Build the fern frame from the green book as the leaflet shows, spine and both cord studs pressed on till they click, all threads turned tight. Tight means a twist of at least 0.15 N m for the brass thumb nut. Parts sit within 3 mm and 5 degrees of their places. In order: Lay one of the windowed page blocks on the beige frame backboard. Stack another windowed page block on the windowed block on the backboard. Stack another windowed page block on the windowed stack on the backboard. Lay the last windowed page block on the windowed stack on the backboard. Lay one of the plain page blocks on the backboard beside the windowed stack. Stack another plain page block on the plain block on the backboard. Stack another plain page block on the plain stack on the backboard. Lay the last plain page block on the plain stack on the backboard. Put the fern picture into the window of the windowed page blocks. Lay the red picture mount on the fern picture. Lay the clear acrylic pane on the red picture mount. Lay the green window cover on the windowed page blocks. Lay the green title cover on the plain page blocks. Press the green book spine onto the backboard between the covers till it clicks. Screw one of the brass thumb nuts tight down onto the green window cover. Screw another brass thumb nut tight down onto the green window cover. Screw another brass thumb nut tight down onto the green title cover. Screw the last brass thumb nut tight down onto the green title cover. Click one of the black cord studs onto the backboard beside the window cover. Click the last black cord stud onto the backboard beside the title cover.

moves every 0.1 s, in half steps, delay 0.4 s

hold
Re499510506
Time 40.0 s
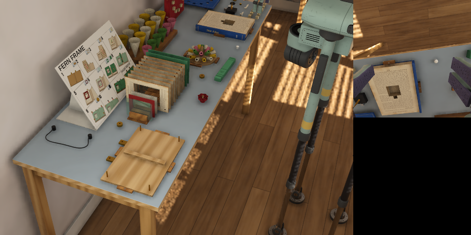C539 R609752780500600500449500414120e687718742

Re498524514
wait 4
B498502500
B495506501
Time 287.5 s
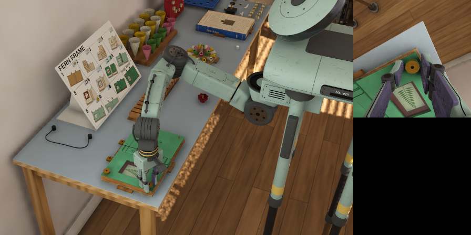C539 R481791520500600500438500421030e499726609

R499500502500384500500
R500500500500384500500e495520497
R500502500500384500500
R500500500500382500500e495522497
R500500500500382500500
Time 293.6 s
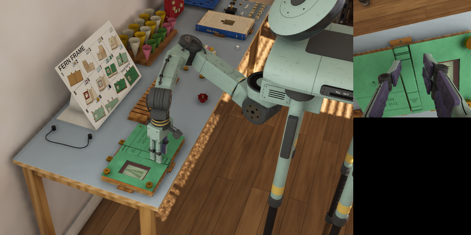C539 R491784556499600499451499413038e519729642

R536500628501454498500e634512567
R538500629501454498500e645498554
R537500627503456499500e641498539
R538502629503454499500e643500527
R535502626503456499500e638490513
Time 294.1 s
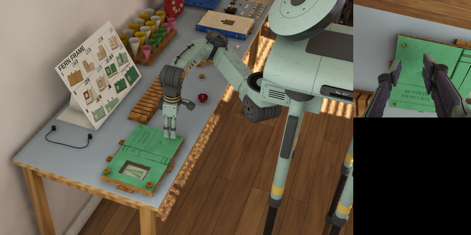C539 R500784585499600499485499401038e541738661

R536500628501456498500e627500504
R537500627501454498500e619492493
R536500628503454499500e605502489
R535500626502456501500e594490481
R536500624502456501500e578494480
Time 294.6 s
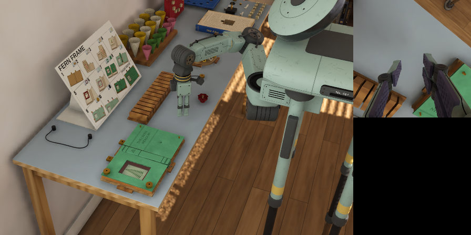C539 R511783621500600499529500404038e585738671

R537500627503456499500e567496481
R535500626503456499500e551492482
R535500626503454499500e538496485
R536498628502454501500e527508491
R534500623500456500500e514520498
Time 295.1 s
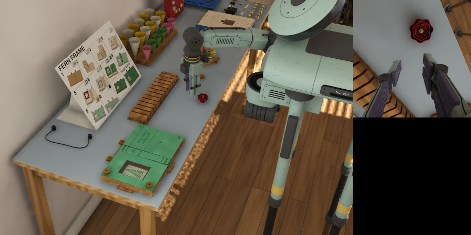C539 R520784651500600499562500421038e606738667

R530502612502460501500e506518501
R525508596503464499500e501516503
R521514577503470499500e496510503
R512522553503478499500
R508528535502484501500
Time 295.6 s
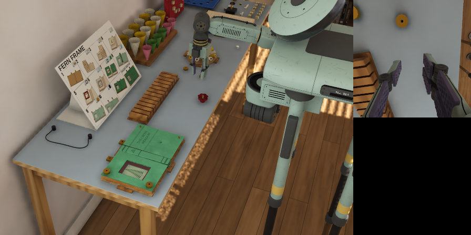C539 R530783686500600499589500454038e616740664

R501518516
hold
R498500499501498498500
hold
R500500500500500500500
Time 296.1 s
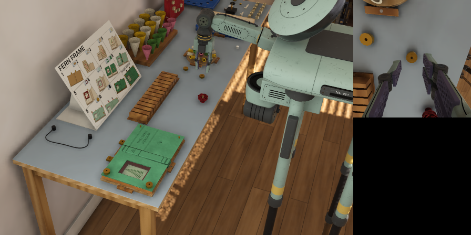C539 R534789699500600499596500471038e616744665

R500504500
R501520498
R499536497
R500544500
R500540500
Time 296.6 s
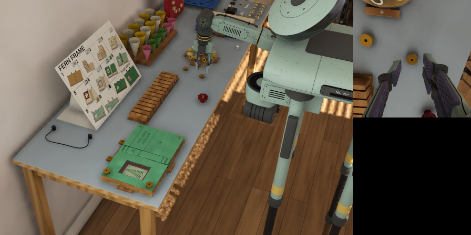C539 R534789699500600499596500472038e615744665

R500526500
hold
hold
R500500500500500500481
hold
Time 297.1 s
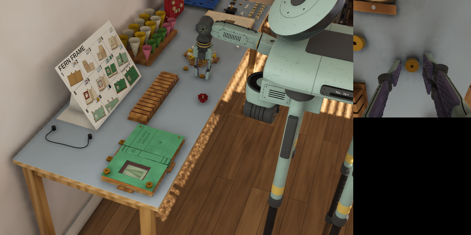C539 R534797699500600499596500472038e616749665

hold
hold
hold
hold
hold
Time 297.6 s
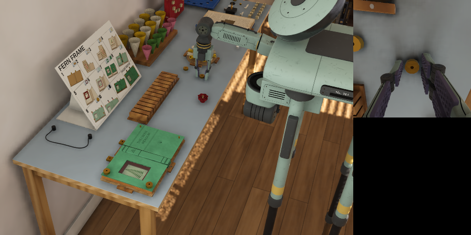C539 R534798699500600499596500471029e616749665

R500500500500500500496
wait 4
R497478496500488500500e501480498
R494454490500476500500
R484430477500460500500e491460500
R474422461500448500500e486436498
R457440433500438500500e478442500
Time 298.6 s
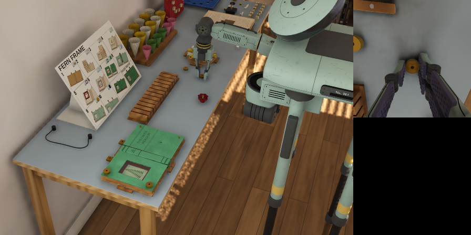C539 R534798699500600499596500472022e616748665

R441468407500434500500e468470507
R432492396500434500500e455496514
R427498389498432499500e445502518
R428500387498434499500e438506519
R428500387497434501500e428500516
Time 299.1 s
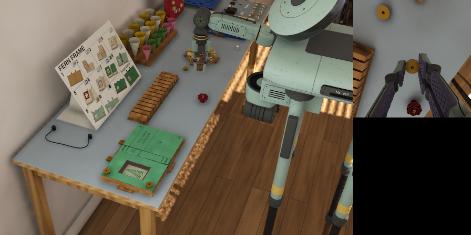C539 R528783690500600500600500509022e613737665

R429502390497434501500e420504515
R429500390499434502500e411500510
R428500387500434500500e399502507
R428500387500434500500e395498501
R427500389497434501500e388502493
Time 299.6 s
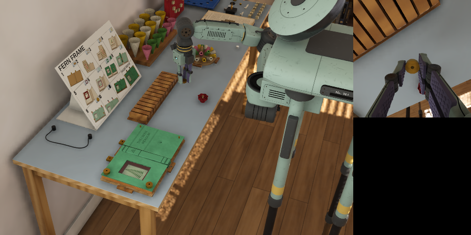C539 R508782659501600500573499569022e594736669

R427500389497434501500e385502485
R427500389499434502500e382504477
R428500387499434502500e384502468
R434500397499438502500e392502461
R442500410500446500500e406500459
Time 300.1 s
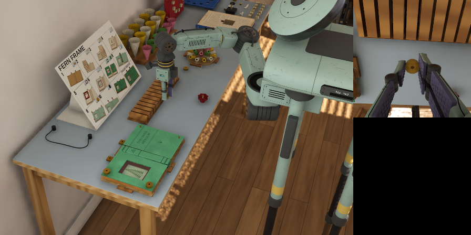C539 R491782633501600500526499596022e571736670

R455500432499460502500e432502467
R471500455499474502500e458500477
R486500478499486502500
R495500493
hold
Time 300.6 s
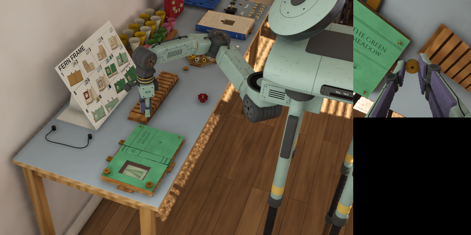C539 R473782606501600500470500596022e542736661

hold
R497518501
R496534500
R498536499
R500526500
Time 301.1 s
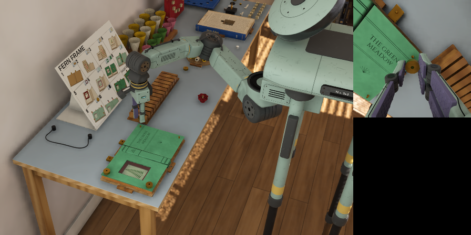C539 R469782600500600500459500591022e536736658

R500520500
R500516500
R500510500
hold
hold
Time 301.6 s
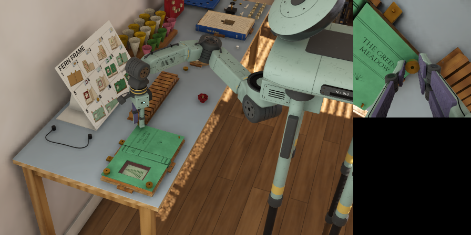C539 R468789600500600500459500591022e535741658

R500502500500548500500e504486500
R500502500500596500500
R499502502500618500500e504476497
R499502502500620500500
R500502500500622500500e505474498
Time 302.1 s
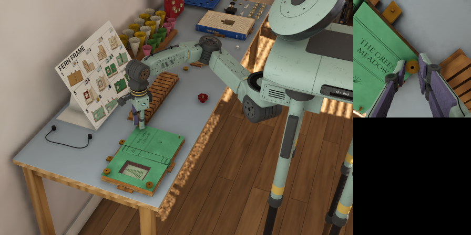C539 R468790600500600500470500596022e536740658

R500502500500622500500
R500502500500620500500e506472496
R500502500500622500500
R500502500500620500500e505468494
R500502500500620500500
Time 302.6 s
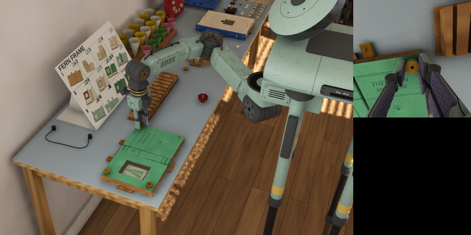C539 R468790600500600500561500579022e537736658

R500502500500622500500e506466492
R500502500500620500500
R500502500500620500500e503492499
R500502500500620500500
R500502500500620500500
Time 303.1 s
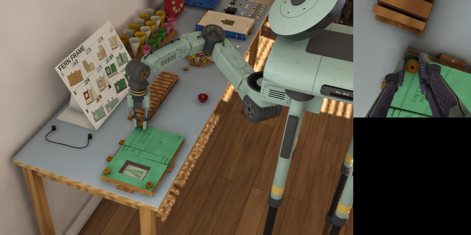C539 R468790600500600500596500472022e538727657

R500502500500622500500e499506502
R500502500500620500500
R500502500500622500500e499508502
R500502500500624500500e499506502
R500502500500622500500
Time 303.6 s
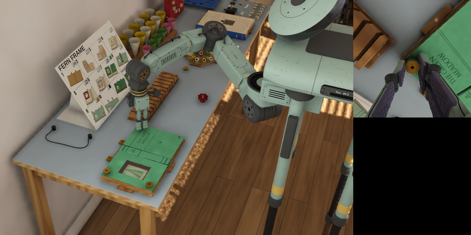C539 R468790600500600500531500405022e539724656

R500502500500620500500e500500500
R500502500500620500500
R500502500500622500500e501494498
R500502500500622500500e499506502
R500502500500622500500
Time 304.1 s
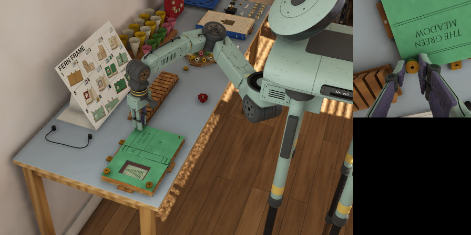C539 R468790600500600500423500436022e539725656

R500502500500614500500
R499502502500574500500
R499502502500528500500
hold
hold
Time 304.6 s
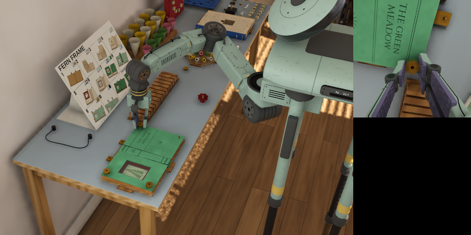C539 R468790600500600500407500537022e539724656

R499502502500450500510
R499502502500400500508e496528509
R499502502500376500500
R500500500500376500500e495528506
R501500498500376500500
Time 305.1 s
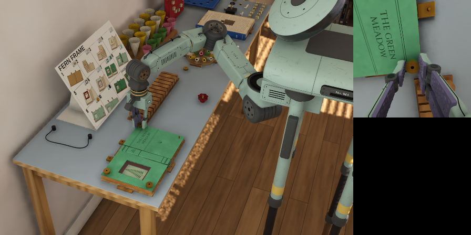C539 R468790600500600500407500538022e539724656

R500498500500374500500e494526504
R500500500500372500500
R497500501500376500500e494528504
R497500501500376500500
R500500500500376500500e496522503
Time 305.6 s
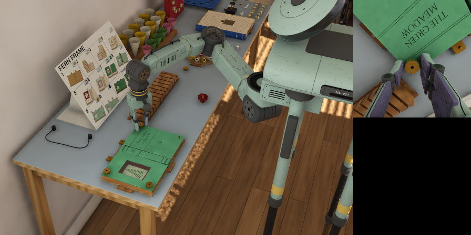C539 R468791600500600500426500433030e538732658

R500500500500374500500
R500500500502374501500e494518499
R498502499500376500500
R501500498500376500500e496518500
R500500500500374500500
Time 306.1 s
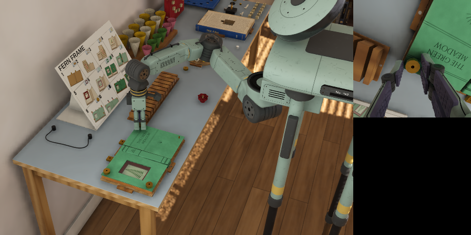C539 R468790600500600500517500401030e536738658

R500500500500374500500e499516502
R500502500500374500500
R498500499500376500500e502494501
R501500498500376500500e504476500
R500500500500376500500
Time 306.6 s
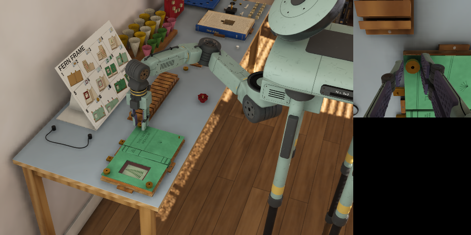C539 R468790600500600500596500473030e535744659

R500500500500376500500e501510503
R500502500500372500500
R500498500499374502500e504498502
R501500498500392500489e506476501
R500500500500476500500
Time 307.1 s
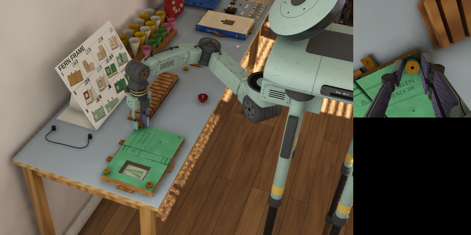C539 R468791600501600500558500581030e535745658

R500500500500566500500e504478500
R500500500500614500500
R499500502500626500500e504476497
R499500502500626500495
R499500502500626500500e507474499
